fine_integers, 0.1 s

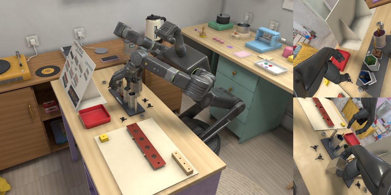R 435 -24 120, 0 0 -100, 87 50 0, 36, tips 15 22 124, 23 73 125, 6 73 125, -10 42 56, -22 41 51. L 584 82 162, 0 1 -100, -79 62 0, 46, tips 15 -16 124, 24 -77 125, 6 -77 125, -10 -40 66, -22 -39 60. Base. Camera 1009 1127 878, -40 -72 -57, -88 48 0
43484,-2378,11964,15688,27152,-10,3581,1508,2184,12404,2332,7274,12493,644,7256,12513,-986,4204,5643,-2198,4143,5144,58438,8220,16181,-13767,28211,106,4580,1527,-1619,12399,2385,-7688,12524,630,-7711,12505,-1022,-3994,6594,-2167,-3902,5951,0,0,0

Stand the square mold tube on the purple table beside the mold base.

43206,-2323,9703,15685,27182,-8,2108,1544,3207,12281,2275,6765,12401,640,6703,12386,-999,4137,5655,-2132,4069,5218,58308,6789,16635,-13430,28409,81,4614,1539,-1585,12402,2383,-7708,12526,628,-7729,12510,-1029,-4004,6545,-2115,-3951,5916,-12,-5,2
